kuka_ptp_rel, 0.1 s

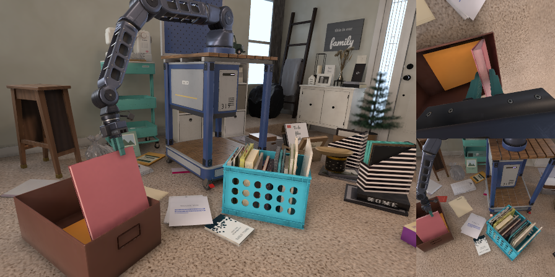R joints 78 88 18 63 -2 32 -8, 508 -835 421, 27 11 -96, 88 36 29, 17. Camera 1470 -1081 743, -79 55 -27, 57 82 2

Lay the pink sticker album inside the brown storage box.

PTP_REL {A1 0.23, A2 1.22, A3 0.32, A4 -1.55, A5 0.14, A6 0.86, A7 -0.63}
GRIP(0.0)
